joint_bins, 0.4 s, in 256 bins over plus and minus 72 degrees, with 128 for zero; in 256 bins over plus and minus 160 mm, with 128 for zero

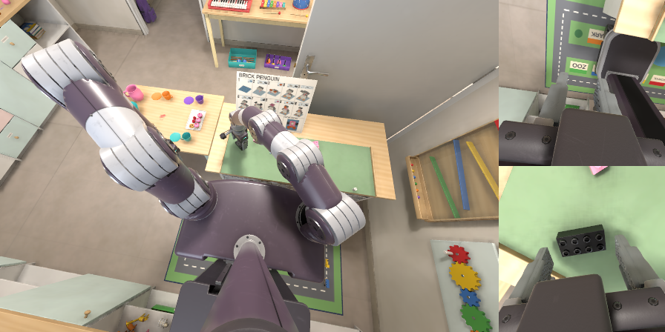R joints -40 78 16 44 1 42 81, 457 142 53, -1 0 -100, -66 -75 1, 81. L joints 49 13 40 117 0 10 -49, 232 389 208, 0 0 -100, 0 -100 0, 36. Torso joints 845. Base. Camera -3 12 898, 36 6 -93, 16 -99 0

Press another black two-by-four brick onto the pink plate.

128 136 125 122 128 129 128 221 128 128 128 128 128 128 128 97 128 128 128 128
